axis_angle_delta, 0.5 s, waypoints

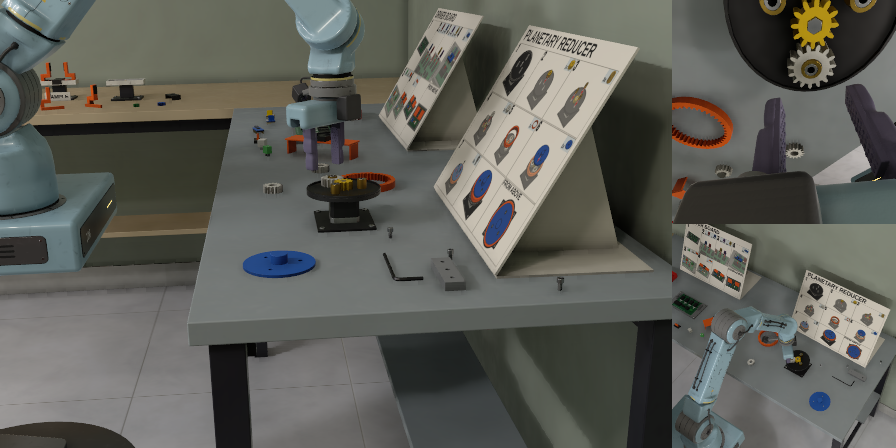R 565 -69 88, 1 0 -100, -76 -65 -1, 42. Camera 469 -1267 349, 8 95 -29, 100 -9 -2

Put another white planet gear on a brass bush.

position: -8.5 15.5 -2.8; rotation: -0.01 0.01 1.00 23.5
